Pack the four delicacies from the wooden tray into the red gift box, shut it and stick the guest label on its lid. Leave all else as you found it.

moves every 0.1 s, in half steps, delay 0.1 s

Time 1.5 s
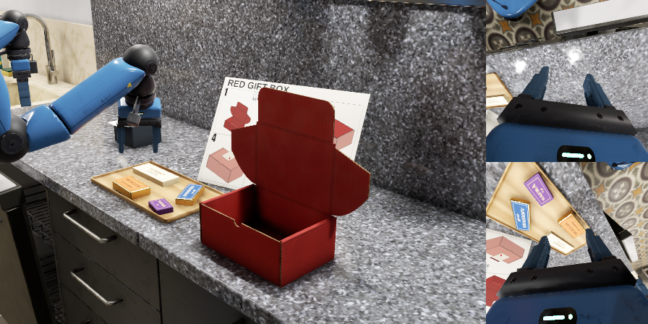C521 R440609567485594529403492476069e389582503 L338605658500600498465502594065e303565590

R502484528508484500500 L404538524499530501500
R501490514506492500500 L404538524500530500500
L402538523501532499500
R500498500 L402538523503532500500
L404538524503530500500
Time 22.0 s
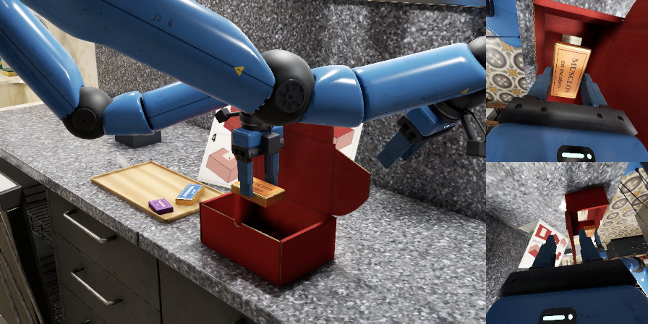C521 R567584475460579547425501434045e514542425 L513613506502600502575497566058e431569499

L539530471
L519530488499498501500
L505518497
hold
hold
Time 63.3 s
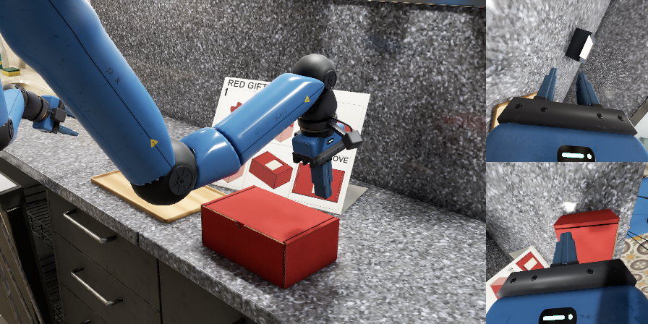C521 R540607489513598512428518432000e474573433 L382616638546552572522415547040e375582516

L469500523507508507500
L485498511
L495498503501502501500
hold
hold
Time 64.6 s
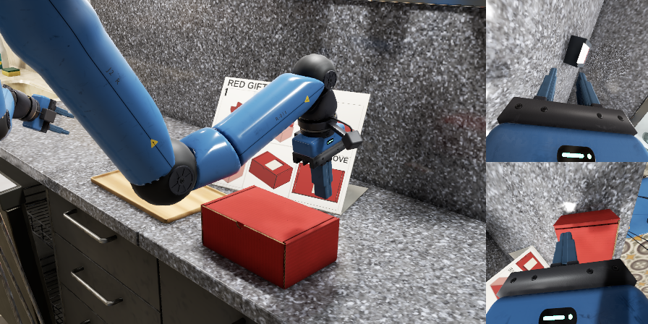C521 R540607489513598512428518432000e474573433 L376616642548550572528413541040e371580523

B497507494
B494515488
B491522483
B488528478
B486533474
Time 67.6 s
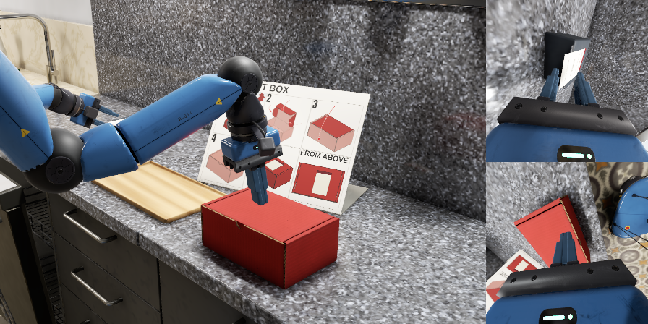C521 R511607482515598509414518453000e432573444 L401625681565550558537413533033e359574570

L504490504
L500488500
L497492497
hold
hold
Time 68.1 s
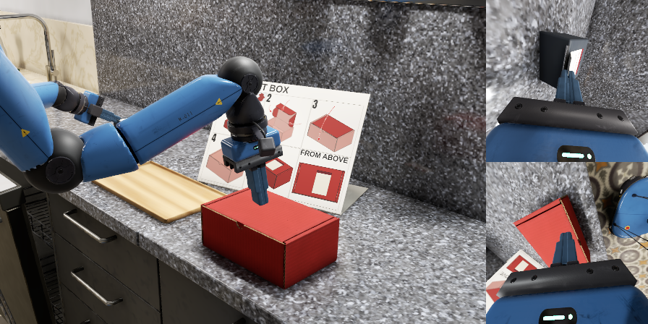C521 R511607482515598509414517453000e432573444 L403624683565550558538413533000e360573572

hold
hold
hold
hold
L501500499
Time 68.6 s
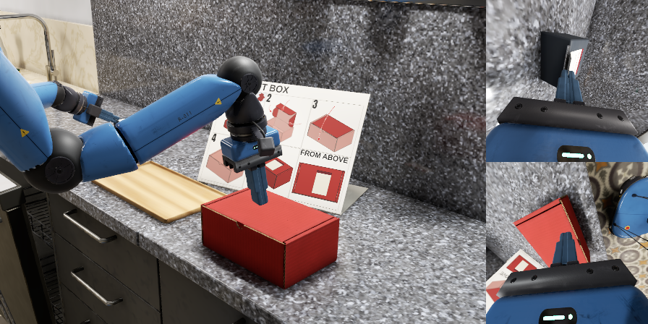C521 R511607482515598509414518453000e432573444 L402624682564550557538414533000e359573572

hold
L501498499
hold
hold
hold
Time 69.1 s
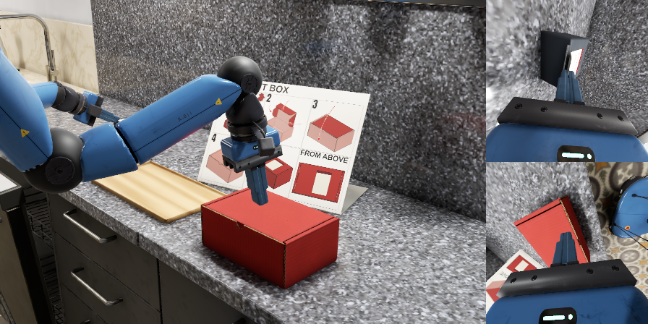C521 R511607482515598509414518453000e432573444 L402624682565550558538414533000e359574571

R510492501507500498500 L497476497
R524484500514498496500 L494452495
R539482489521494497500 L488436487
R551486481526488501500 L490424478
R565496481523482504500 L507424456503498500500
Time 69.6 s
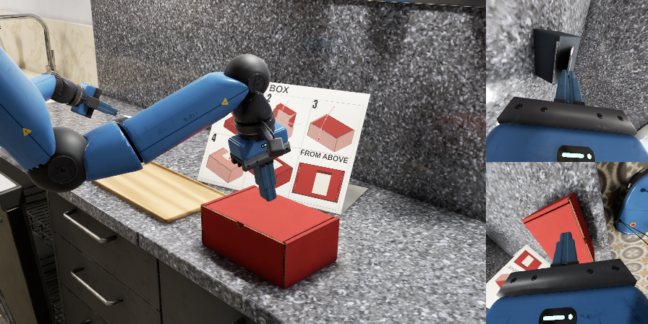C521 R516605481517597518415523453000e435572442 L401615681564550558538414534000e359575568

R577504488513478506500 L529436435504496501500
R576510511496480504500 L547454424501496501500
R567510536482482500500 L561470420499496501500
R547508547477486496500 L565484418
R528504544478492491500 L565490418500498500500
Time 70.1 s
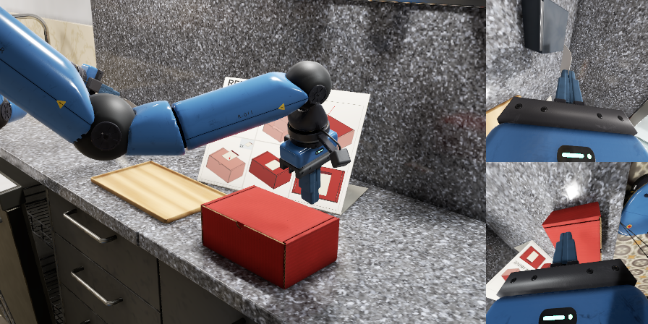C521 R535606482508597525424522439000e454557444 L409600663561551561538414534000e360582550

R515502532482494490500 L562492416499496501500
R507500519488496492500 L562492413497496500500
R503500508 L563494411
R501500501499500499500 L564496410
L564498410
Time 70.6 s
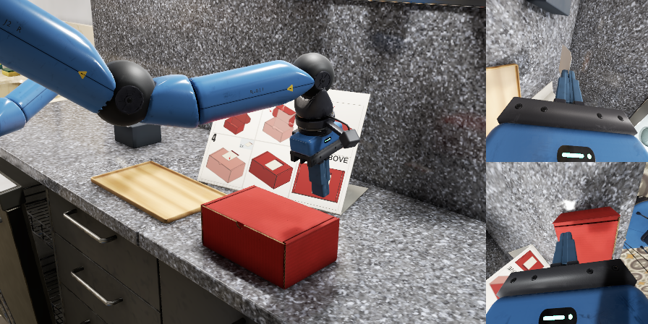C521 R539607490512598512428517433000e458549452 L427598640559552562537415536000e359585533

L562498413500500497500
L560498414
L560500412501502499500
L559500410503504497500
L559500410504504496500
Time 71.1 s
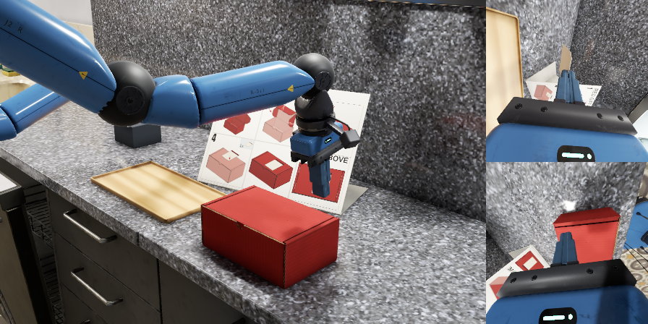C521 R540607490513598512428517432000e458549452 L444597615559551562537414536000e354585524

L560502409504506496500
L561502410505506497500
L561504410505506497500
L561504410504506496500
L560502412505506494500
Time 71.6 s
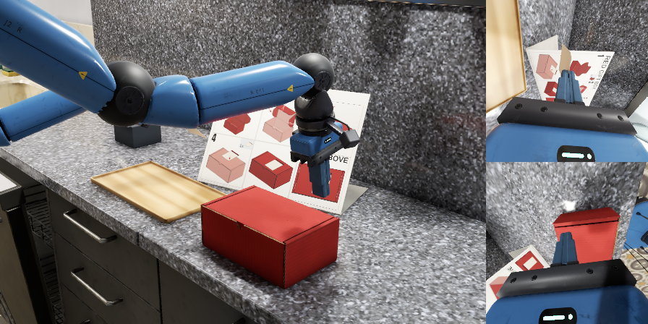C521 R540607490513598512428517433000e458549452 L461598590563546562535411530000e350585525

L560500412507506493500
L560502409505506494500
L560502409505504494500
L559502410504504493500
L557500409504504493500
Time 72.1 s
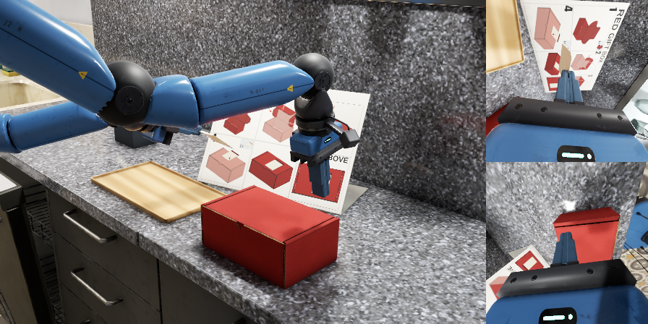C521 R539607490513598512428517433000e458549452 L478598565568538562531408523000e358585527

L556498408504502493500
L554498406504502493500
L551498406504502493500
L548498404502500494500
L547498402501498496500
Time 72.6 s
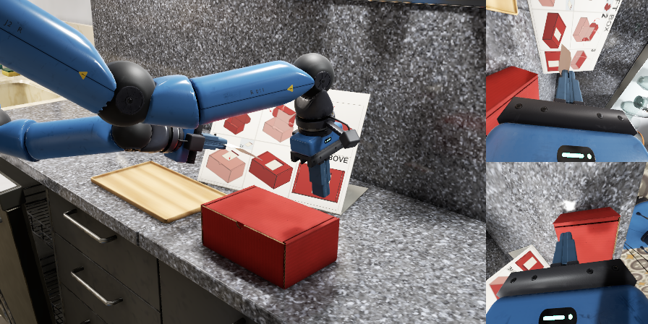C521 R540607490513598512428517433000e458549452 L493598539572530562524405519000e374583523

L545498404498498496500
L544502403
L540508404496498502500
L534516410495496506500
L529522422493496507500
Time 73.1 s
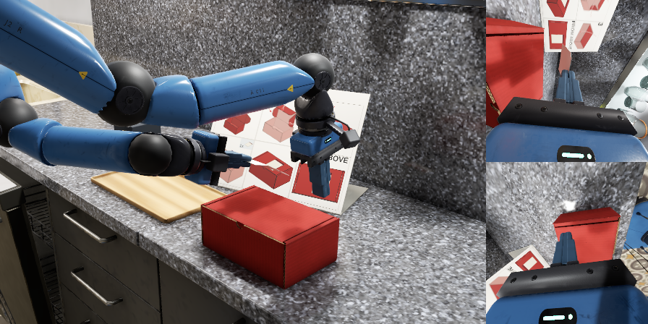C521 R540607490513598512428517433000e458549452 L506599512571529564521404520000e392576509

L518526449495498506500
L507528477
L501518493497500503500
L500506500499500501500
hold
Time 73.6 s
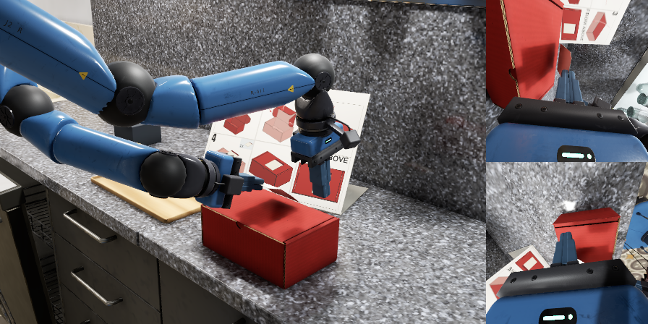C521 R540607489512598512428517433000e458549452 L510605499568534564525406523000e402568501

hold
hold
hold
R501500499 L499498499
R500500497 L499498499
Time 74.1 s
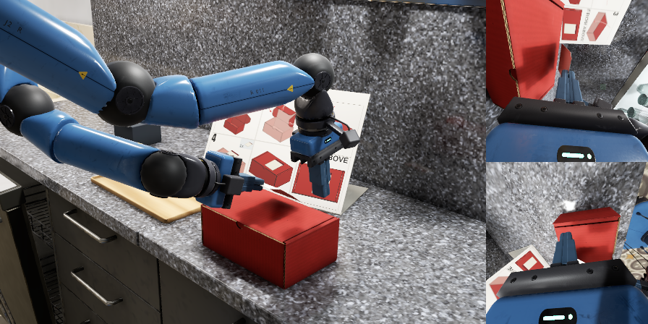C521 R540607490512598512428517433000e458549452 L510605500569534564525406523000e402568501

hold
hold
hold
R488502519 L499514499
R476506542 L496526499
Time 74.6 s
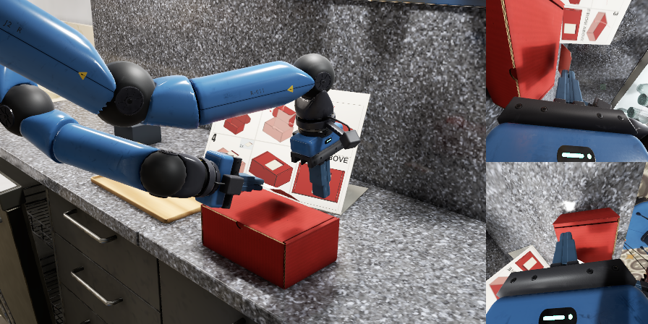C521 R539607490513598512428517433000e458549452 L510606499569534564525406524000e402568501

R463508563 L494530498
R453510576 L494530498
R451512579 L491530495
R455516572 L491530492
R469530547 L491528492
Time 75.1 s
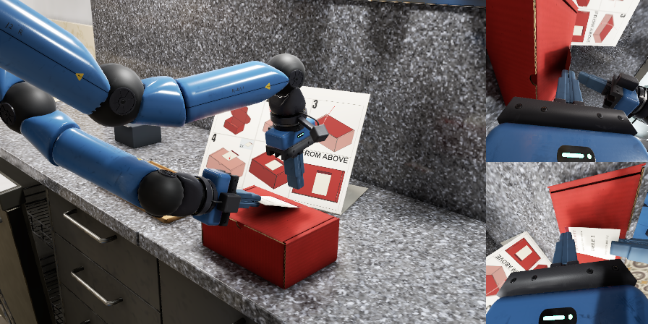C521 R528610509513598512428517432000e452552460 L509614498569534564525406523000e404567499

R484542524 L494522492
R496540507 L497514495
R500532503
R500526500
R500520500
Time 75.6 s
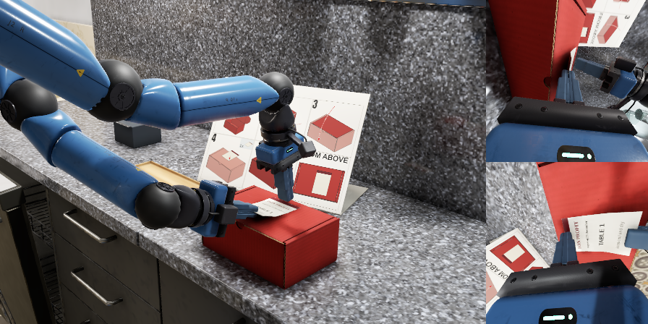C521 R525620513512599512428517433000e451551464 L507618497568534565525406523000e405565497

R500512500
R500504500
hold
hold
L500496500
L501494501500500500512
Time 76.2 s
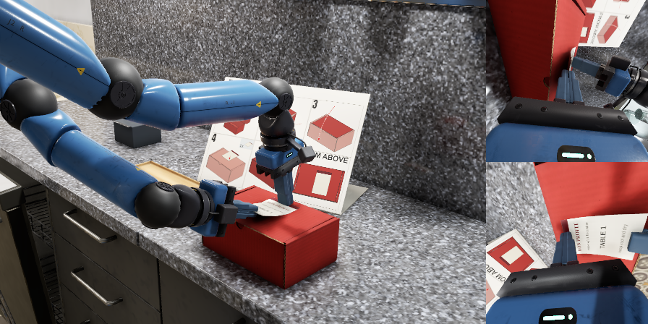C521 R525622513513598512428517433000e451550464 L507618497568534564525406523000e405565497

hold
L501498499
hold
L499498499
L485496490500502500500
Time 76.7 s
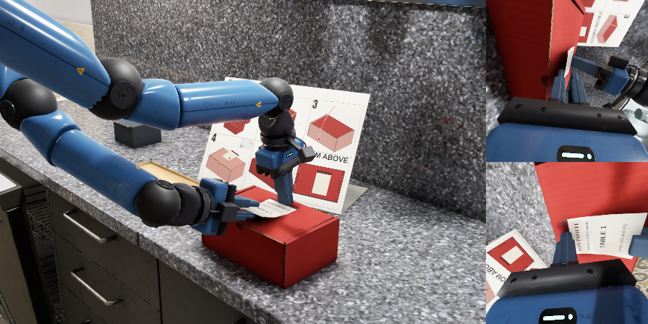C521 R525622513513598512428518433000e451550464 L508617497568534564525406523013e405565497

L472494478500504500500
L462494477499510501500
L454496483499520501500
L451502491499526501500
L456512498499526501500
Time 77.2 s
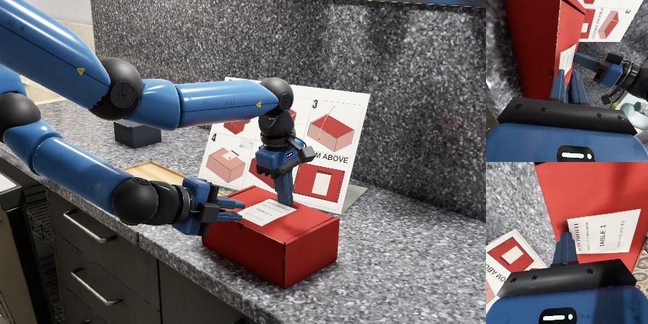C521 R525622513513598512428518433000e451550464 L499616492574535558528406522013e393574502

L465530503499522501500
L476546508500518500500
L484548512501514501500
L489542512500510503500
L501526514499506501500
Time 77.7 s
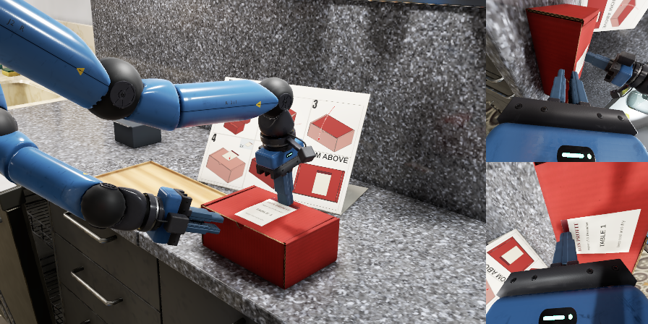C521 R525622513513598512428518433000e451550464 L490625494583537542533407517013e378581512

R497504497 L509512516
R490504491 L508504509500502500500
R479504481 L503500503
R473506473
R471506472
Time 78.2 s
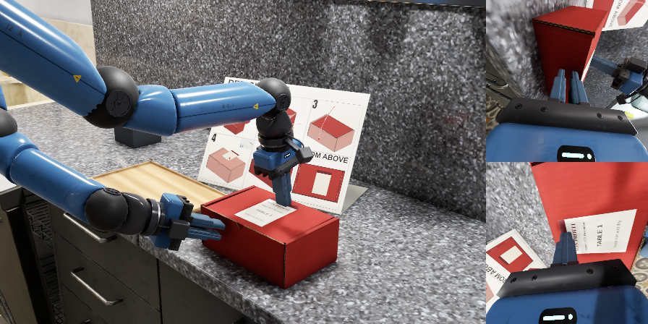C521 R523622512513598512428518432000e449554462 L491629497584538539534407516013e378582514

R471506472
R473504473
R473504473
R474504475
R474504475
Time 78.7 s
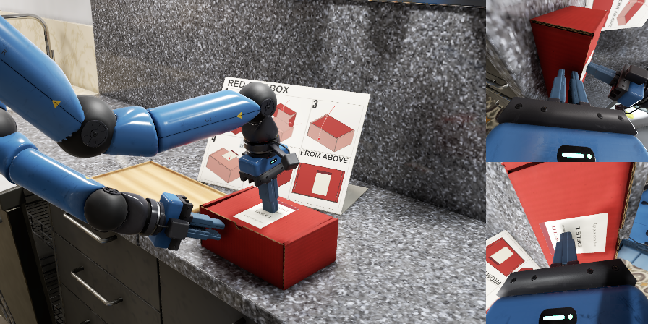C521 R516623505513598513429518432000e441564456 L491629496584538539534407516013e378582514

R473504473
R473504473
R473504476
R473504476
R477504477
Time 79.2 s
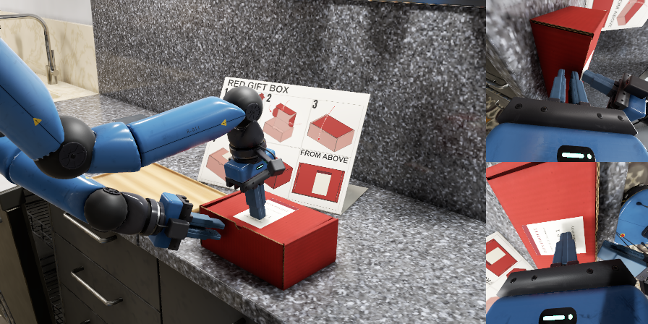C521 R509623499513598512428518433000e434570451 L491629496584538539534407516013e378582514

R486504485
hold
hold
R499482499 L484494494497500503512
R501460496500500500525 L466484493496500504540
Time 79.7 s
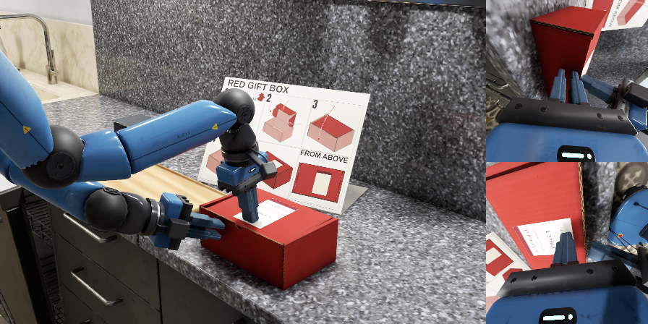C521 R507623496513598512428518432000e430573448 L491629497584538539534407516013e378582514

R513442488503500497500 L457462515495498509540
R527438473504500496540 L456442544494496513540
R543448455505500494540 L455434556492494515540
R555464442507500493540 L455432559492494515540
R560472436508500491540 L459438552495496514540
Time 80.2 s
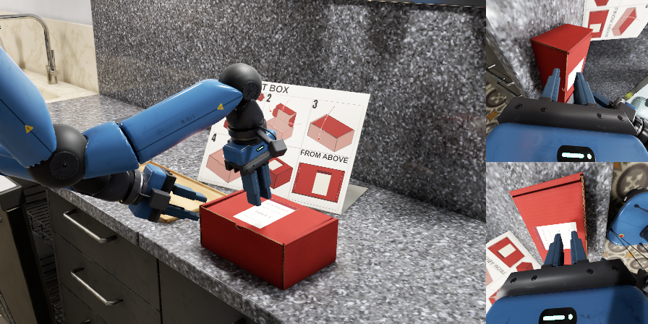C521 R512610490516598515429522433025e434572446 L480617503579548539542412522037e366584522

R560472433508500491540 L464446543496496510539
R553474440507500493536 L474458533498496509500
R542476449507500493500 L483472522498498506500
R529482464505500494500 L492486512
R520488478 L498496506
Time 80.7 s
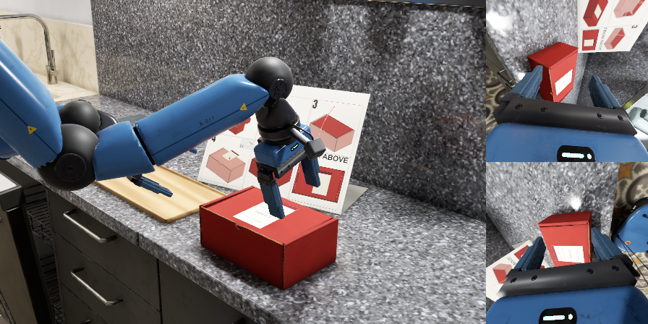C521 R527602473523595522431532435090e440570439 L472604514573557538550418527090e358585526

R511494488501502499500
hold
R500500500
hold
hold
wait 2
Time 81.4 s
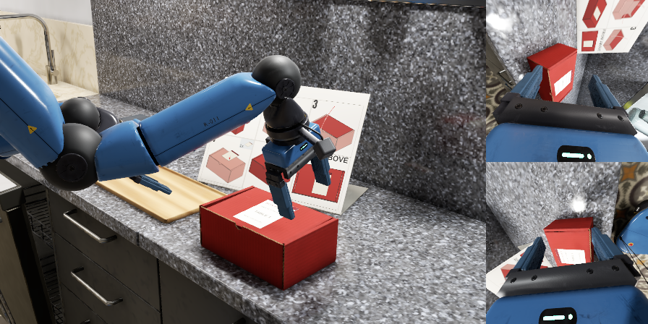C521 R530601470525594524431534436090e441569438 L471603514573557538550418527090e358585526

R499498501
hold
hold
hold
hold
hold
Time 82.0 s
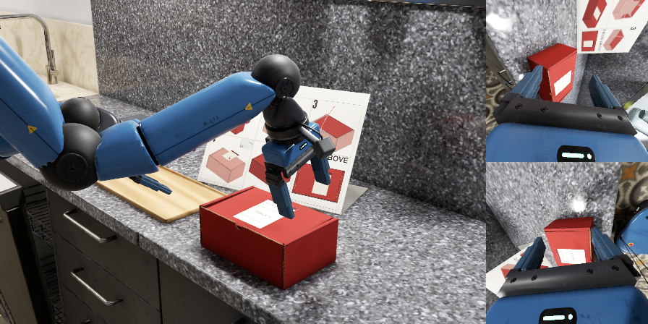C521 R530601470525594524431534436090e441569438 L471603515573557538550418527090e358585526

hold
hold
hold
hold
hold
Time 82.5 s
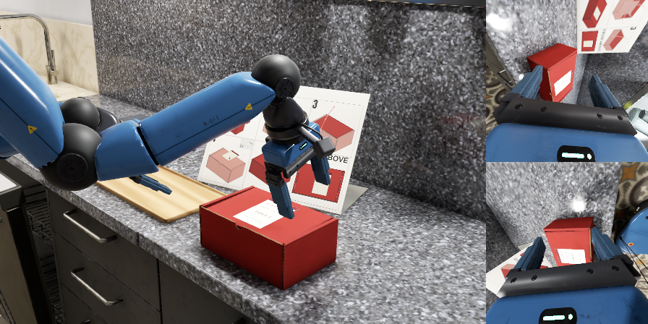C521 R530601470525594524431534436090e441569438 L471603515573557538550418527090e358585526

done
